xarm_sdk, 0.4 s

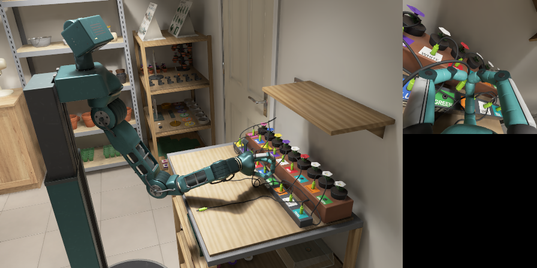R 678 -180 132, 97 -20 -10, -18 -97 16, 3, tips 0 -15 137, 3 2 137, -9 5 135. Base. Camera 115 -1185 808, 23 87 -43, 96 -28 -5
arm.set_servo_cartesian([678.2, -180.5, 132.2, 122.3, -78.9, 46.6])
arm.set_gripper_position(15)
arm.move_thumb(0.0, -14.6, 136.9)
arm.move_index(2.8, 1.6, 136.6)
arm.move_middle(-9.4, 5.4, 135.0)
base.move(0.0, 0.0, 0.0)

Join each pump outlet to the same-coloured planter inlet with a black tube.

arm.set_servo_cartesian([680.6, -181.9, 111.1, 134.2, -80.5, 33.8])
arm.set_gripper_position(0)
arm.move_thumb(0.0, -8.8, 133.5)
arm.move_index(-4.2, -2.4, 131.2)
arm.move_middle(-5.4, 3.4, 132.5)
